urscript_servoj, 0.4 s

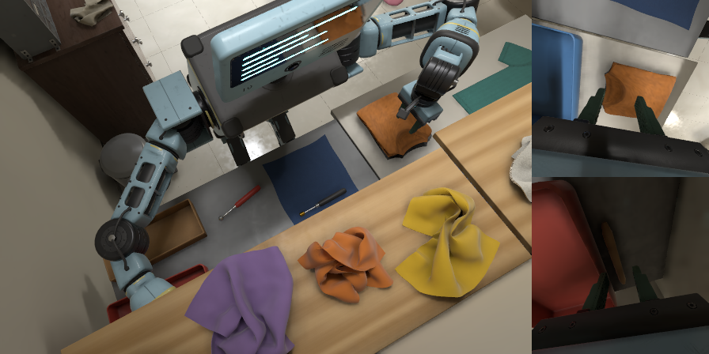R joints 117 53 -88 69 66 -88 -72, 621 -524 77, 9 -36 -93, 99 -1 10, 40. L joints 137 80 -85 138 107 -101 -31, 335 330 190, 0 0 -100, -100 1 0, 50. Torso joints 334. Base. Camera 610 -234 1045, -35 13 -93, 47 88 -6
servoj([2.0390, 0.9315, -1.5307, 1.2026, 1.1465, -1.5343, -1.2518]) # right
rq_move(163) # right
servoj([2.3825, 1.3923, -1.4782, 2.4088, 1.8595, -1.7684, -0.5357]) # left
rq_move(139) # left
set_torso([0.334])
set_base([0.000, 0.000, 0.0000])

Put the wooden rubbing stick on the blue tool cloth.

servoj([2.0492, 0.8463, -1.5316, 1.0093, 1.1899, -1.5877, -1.3953]) # right
servoj([2.3831, 1.3926, -1.4777, 2.4091, 1.8605, -1.7683, -0.5356]) # left
